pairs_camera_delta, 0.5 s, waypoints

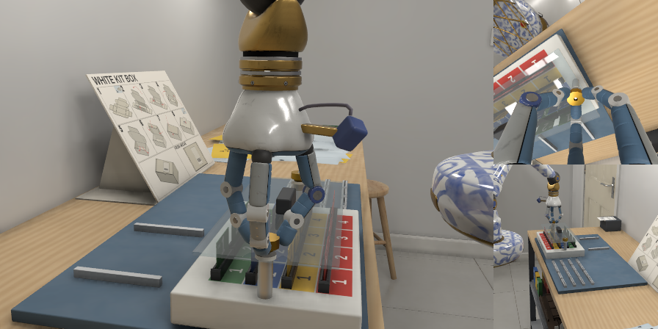R 20 72 489, -1 98 21, -95 6 -31, 21, tips 0 -18 145, 15 10 145, -16 10 145. Base. Camera 298, 2 -98 -21

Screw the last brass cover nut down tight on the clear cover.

position x=+2 y=+3 z=+2 rotation rx=-0.6 ry=+65.0 rz=+14.0 grip=-15 thumb thumb_x=+0 thumb_y=+13 thumb_z=-6 index index_x=-16 index_y=-13 index_z=-10 middle middle_x=+17 middle_y=-14 middle_z=-10 | base forward=+0 left=+0 turn_left=+0.0
